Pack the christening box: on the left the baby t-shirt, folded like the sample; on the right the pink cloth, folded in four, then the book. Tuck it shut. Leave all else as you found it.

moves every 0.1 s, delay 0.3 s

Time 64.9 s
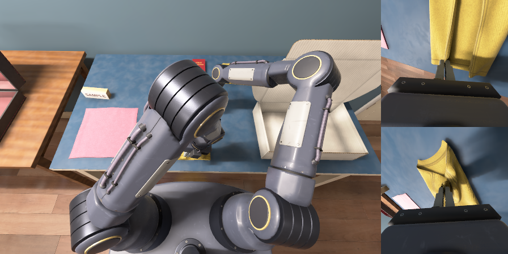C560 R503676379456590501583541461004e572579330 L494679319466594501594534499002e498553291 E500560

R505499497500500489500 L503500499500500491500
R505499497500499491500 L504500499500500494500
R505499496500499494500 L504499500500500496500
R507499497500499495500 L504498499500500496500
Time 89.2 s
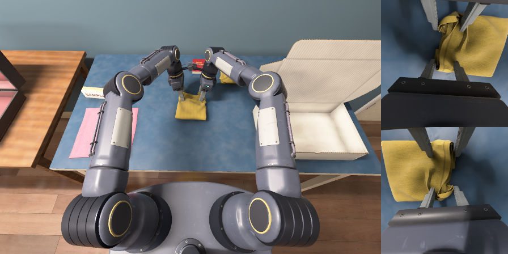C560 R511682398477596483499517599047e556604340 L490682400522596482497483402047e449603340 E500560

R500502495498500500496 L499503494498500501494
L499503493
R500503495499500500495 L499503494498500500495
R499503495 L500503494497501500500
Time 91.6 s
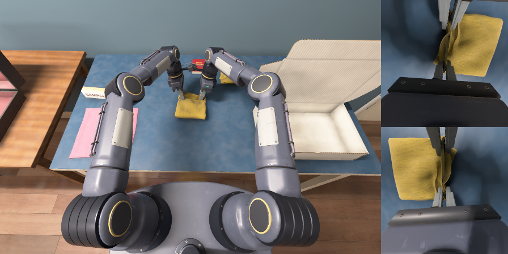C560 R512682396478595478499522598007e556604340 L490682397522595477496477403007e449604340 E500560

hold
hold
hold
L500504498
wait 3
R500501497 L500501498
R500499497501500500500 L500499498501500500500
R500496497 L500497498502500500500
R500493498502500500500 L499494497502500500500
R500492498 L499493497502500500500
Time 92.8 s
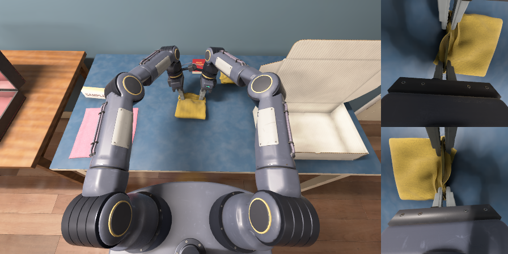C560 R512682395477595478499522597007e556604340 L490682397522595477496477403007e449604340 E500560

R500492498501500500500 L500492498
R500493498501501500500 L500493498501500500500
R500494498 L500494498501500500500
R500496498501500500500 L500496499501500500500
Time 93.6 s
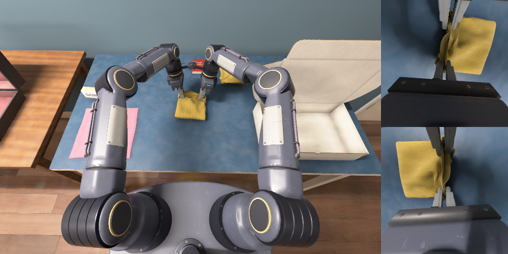C561 R512678394477596481500519598007e560598338 L489678396522596481496481402006e446597339 E500560

R499496498501500500500 L499495497501500500500
R499492496 L499491495
R500488495502500500500 L499488494502500500500
R500487494502500500500 L500487494503500500500
R500485493503500500500 L500485493503499500500
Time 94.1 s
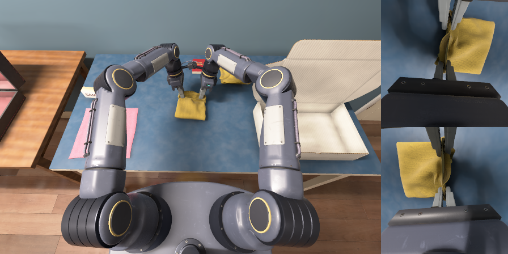C561 R511677394477596482500518598007e560598338 L489677395522596481496482402006e445596338 E500560

R500485492503500500500 L500485491502499499500
R501484491503500500500 L500484490502500499500
R500485490502500500500 L500484490503500500500
R500486490502500500500 L500485490503500500500
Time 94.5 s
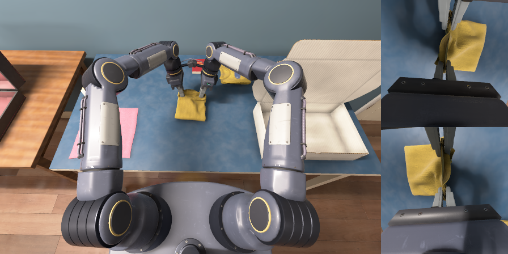C561 R511671392477596486500515599007e563591336 L489671393522596485497485401006e442589337 E500560

R500486490503500500500 L499486489502500500500
R500487490503500500500 L499487489502499500500
R500488490502500500500 L500489490503499500500
R500490490502500500500 L499490491
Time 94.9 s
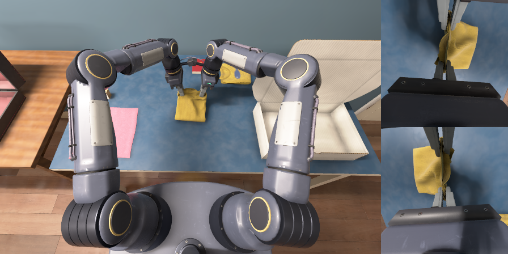C561 R511665388478597490500511599007e567584333 L490665389522597489497489401006e438580333 E500560

R500492492 L499492492501500500500
L500496494501500500500
R500499498 L500498498
hold
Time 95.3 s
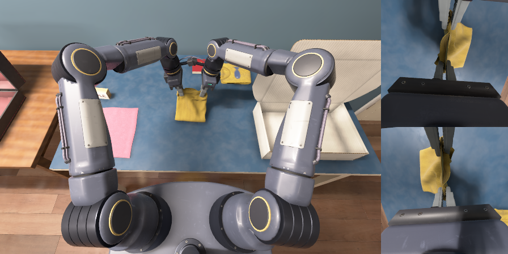C560 R511660384478597493500507600007e570577330 L489660385522597492498492400006e435573330 E500560

hold
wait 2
R500498498501501500500 L500499498
R500494494 L500495494501500500500
R500489490501500500500 L500490489
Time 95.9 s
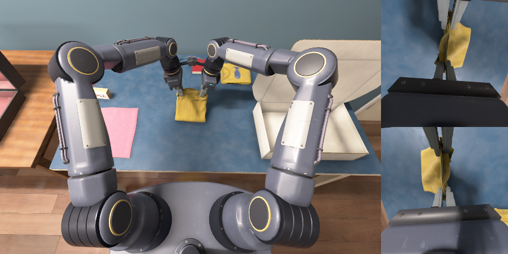C560 R511660384478597493500507600007e571576330 L489659384522597493498493400006e434572329 E500560

R500486486502500500500 L500486486502500500500
R500484484 L500484484502500500500
R500482482502500500500 L500482482502500500500
R499481481503500500500e509485487 L500481480502500500500
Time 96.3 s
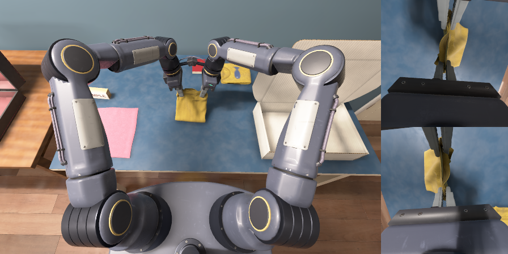C560 R511657381477597494501506600007e572574328 L489657381522597494498494400006e433569327 E500560

R499479479503500500500e509483485 L500479479502500500500
R500478479502501500500 L500478479502500500500
R500478479502501500500 L499478478502500500500
R500477478 L499477478
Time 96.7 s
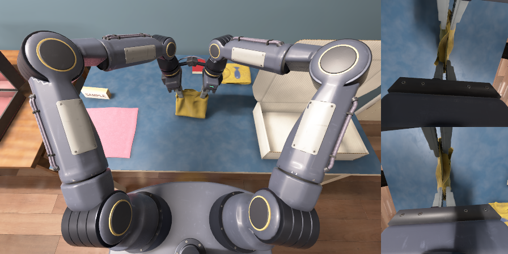C560 R511649373478597498501502600007e575566322 L489649374522597497498498400006e431561321 E500560

R499477478 L500477478
R499477479 L500477479500500500500
R500477479 L500476479
R500477479 L500477479
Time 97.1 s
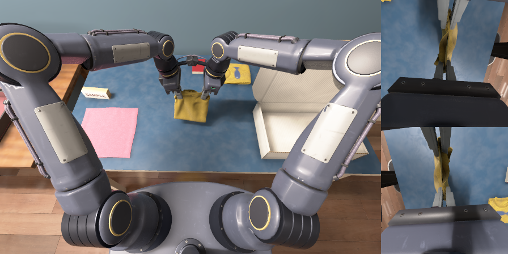C560 R511639364478597501502499600007e578557314 L489640365522597500498500400006e428552312 E500560

R499479480 L499479480
R499480482 L499480482
R499480483 L500481483
R500482485 L500482485
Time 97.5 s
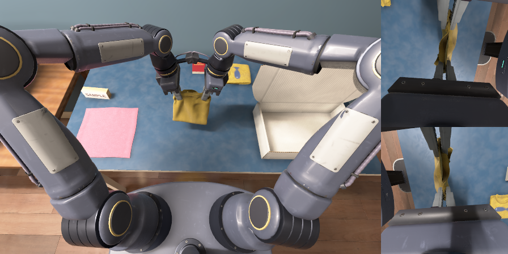C560 R511630356478597501502500600007e580550306 L489630356522597500498500400006e426546304 E500560

R500484486 L500484487
R500487489 L500487489
R500493494 L500493493
hold
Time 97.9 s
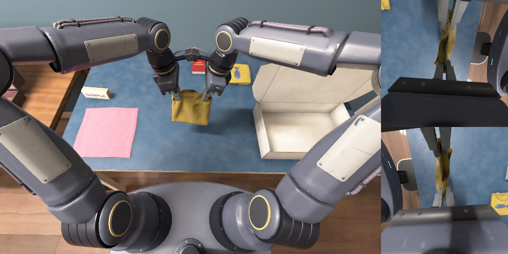C560 R511622349478597501502500600007e580545298 L489622349522597500498500400006e424541296 E500560

hold
hold
hold
hold
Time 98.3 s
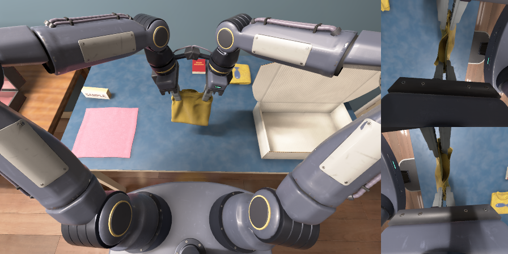C560 R511619347478597501502500600007e581544295 L489619347522597500498500400006e424540293 E500560

hold
B500499500
B500494500
L500499499 B500485499
B500475499
B500465499
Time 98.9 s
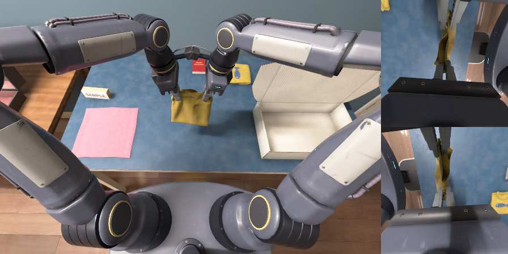C560 R511619347478597501502500600007e581544295 L489619347522597499498500400006e424540293 E500560

B499457499
B499450498
B500444498
B500438498
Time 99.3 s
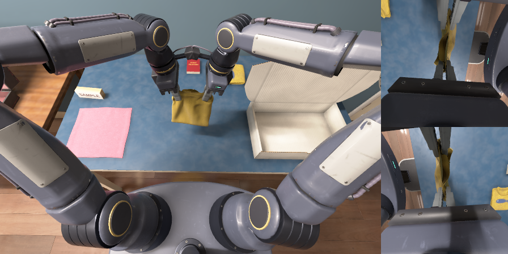C560 R511619347478598501502500600007e582544295 L489619347523597499498500400006e425540293 E500560

B499434498
B499431498
R501499498 B499432498
B499433498
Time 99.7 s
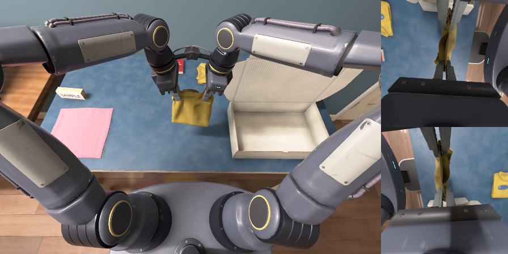C560 R511619347478598501502500600007e581544295 L489619347522597499498500400006e424540293 E500560

B499437498
B500441498
B500446498
B499452498
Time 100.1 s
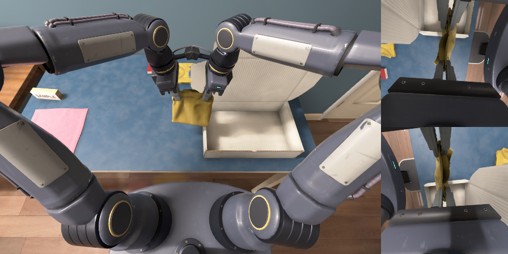C560 R511619347478597501502500600007e580544295 L489619347522597499498500400006e423540293 E500560

B499459499
B500469499
B500479499
B500488500
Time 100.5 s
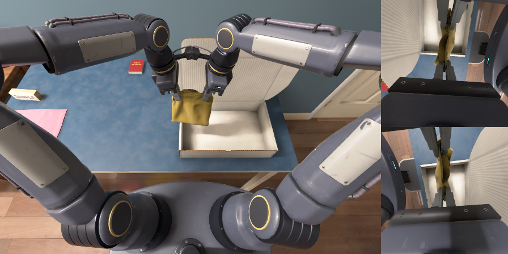C560 R511619347478597500502500600007e580544295 L489619347522598499498500400006e423540293 E500560

hold
hold
hold
hold
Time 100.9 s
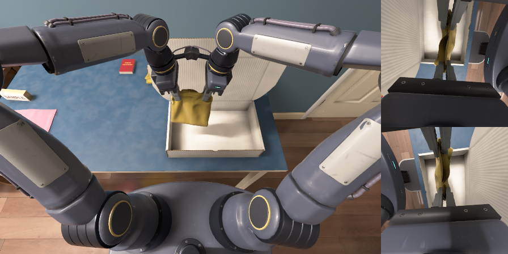C560 R510619347477597500502500600007e580544296 L488619347522598499498500400006e423540293 E500560

hold
hold
hold
hold
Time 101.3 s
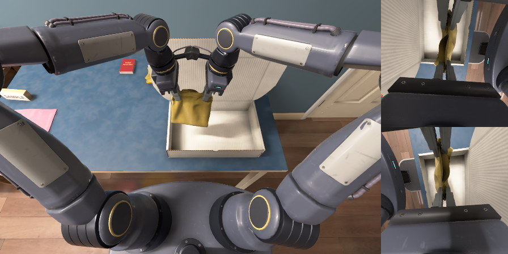C560 R511619347478597501502500600007e581544295 L489619347522597499498500400006e424540293 E500560

hold
hold
hold
R501502503502500500500 L501502502502500500500
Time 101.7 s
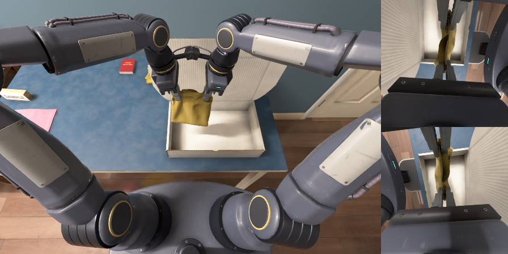C560 R511619347478597501502500600007e581544295 L489619347522597499498500400006e424540293 E500560

R501505507504500500500 L501504506504499500500
R501507509505500500500 L501506508505499500500
R501508510506500500500 L501507509506499500500
R502509511507500500500 L502509511507499500500
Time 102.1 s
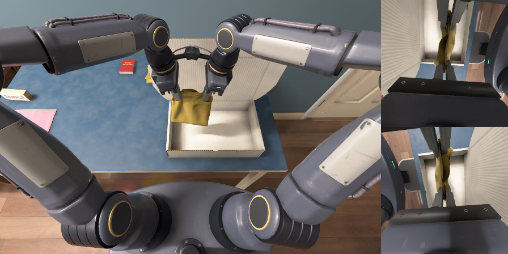C560 R511620348478597502502499600007e581544296 L489620348522597501498501400006e424540293 E500560

R502511512508500500500 L502511512508498500500
R502513513508500500500 L502513512508498499500
R501513513508500500500 L501513512508498499500
R501514513509501500500 L501514512509499500500
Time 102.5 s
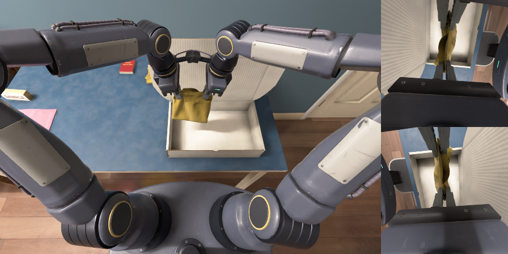C560 R511623352478597510502490600007e581544296 L490623352522597509500509400006e425540294 E500560

R501516513509501500500 L501515511509499500500
R500517513508500501500 L501516511508498500490
R500517512508500500500 L499517512508498500500
R501518512508501500500 L499518511508499500500
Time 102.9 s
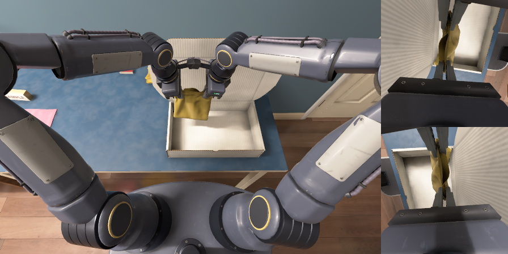C560 R512630358478595522502478598007e580545298 L490630358522595521503521402006e426541296 E500560

R500518510507501500500 L500519510508499500500
R500518510507501500500 L500518509507499500500
R500518509507501500500 L499518509507499500500
R500517508506501500500 L499518508506499500500
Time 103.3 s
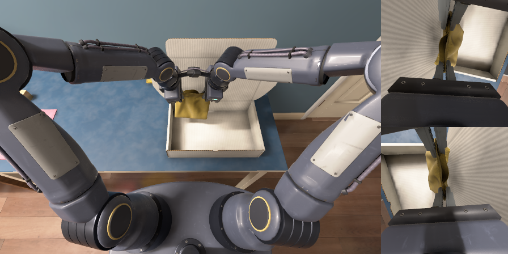C560 R512638364478592533503467594007e578546301 L490638363522592533504533406005e429541299 E500560

R500515506505501500500 L500516506505499500500
R500514505505501500500 L500513505505500500500
R500511504504500500500 L500512504504500500500
R500506502502500500500
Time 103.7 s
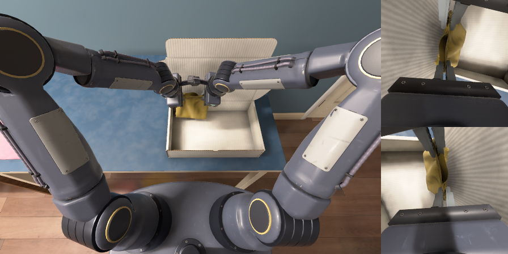C560 R512646369478588541504458591006e574547305 L490646368521588542506541409005e435542303 E500560

hold
R500499499501500500500 L499499499501500500500
hold
hold
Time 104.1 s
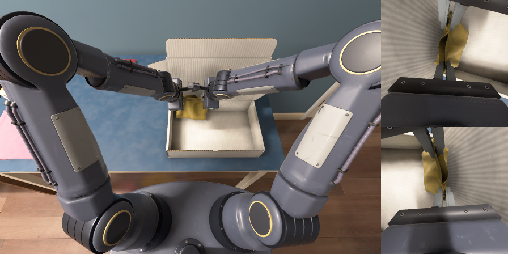C560 R512651371478586546505454589006e569548307 L491651370521586546506546411005e442542304 E500560

hold
hold
hold
hold
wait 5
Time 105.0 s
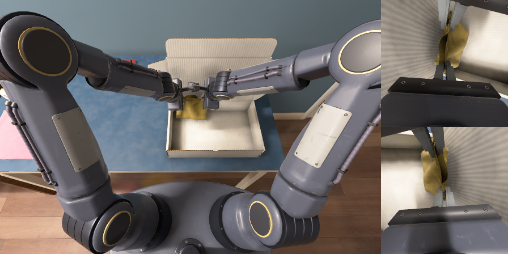C560 R512651371478586546505454588006e569547307 L490651370521586546506546412005e442542304 E500560

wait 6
R500502497 L500502498
R500505495 L500505497
R500506494 L500507496501499500500
R500505494 L499506495
R500504492500500500500 L500504493500500500500
R500504491499500500500 L500504492499500500500
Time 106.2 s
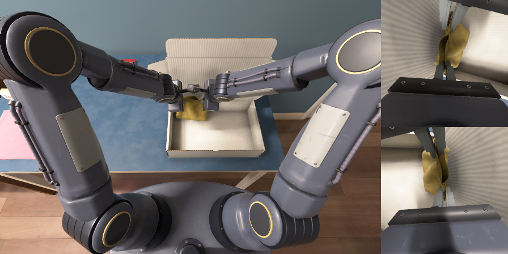C560 R512653370478586546505454588006e568547307 L490653369521586547506546412005e444542304 E500560

R500503490499500500500 L500503490499500500500
R500502488499500500500 L500502488499500500500
R500502487498500500500 L500502487498500500500
R500503487498500500500 L500503486498500500500
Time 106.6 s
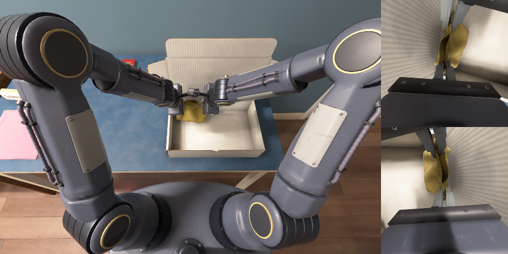C560 R512655367478586545505454589006e567547307 L491655366521586546506546411005e448542303 E500560

R500503487498500500500e504501500 L500503486497500500500
R500503486497499500500 L500503486497501500500
R500505486496499500500 L499504487497501500500
R499505486496500500500 L500505486496500500500
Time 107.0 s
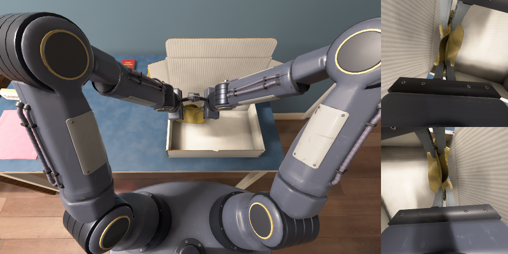C560 R512657361478588543505457590006e567546306 L491657361521588543506543410005e450541302 E500560

R500505486496500500500 L500506486496500500500
R500506486496499500500 L500506487496501500500
R500507487496499500500 L500507487496501500500
R500508487496500500500 L500507487496500500500
